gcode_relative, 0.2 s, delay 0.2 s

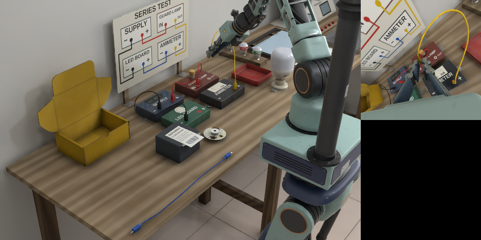R 634 -313 191, 65 2 -76, -31 -91 -28, 11. Base. Camera -503 1221 1090, 55 -64 -54, -76 -65 0

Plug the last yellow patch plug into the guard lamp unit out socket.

G91 G1 X8.0 Y-12.1 Z-34.7 A-5.3 B1.6 C-0.4 S0.0
